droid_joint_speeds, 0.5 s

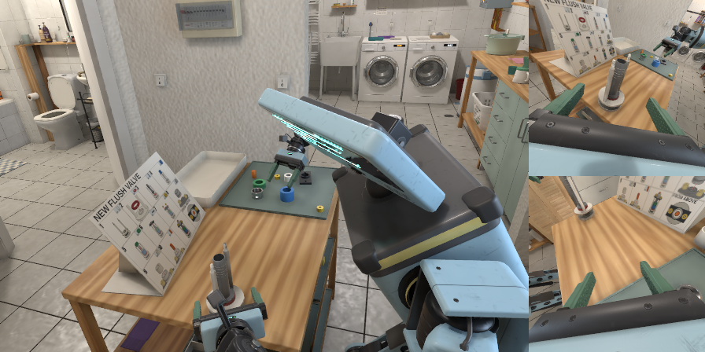R joints 114 114 -88 110 -36 63 -76, 365 -481 937, 45 67 -59, 83 -56 0, 80. L joints 124 68 -99 127 -45 18 -50, 467 114 978, 28 -91 -30, -95 -30 2, 110. Torso joints 340. Base. Camera 327 641 1553, 7 -88 -47, -100 -5 -6

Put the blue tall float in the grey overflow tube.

[0.13, 0.01, -0.37, -0.58, 0.33, 0.28, -0.59, 0.28, 0.02, 0.00, 0.00, 0.00, 0.00, 0.00, 0.01, 0.00, -0.004, 0.000, 0.000, 0.000]
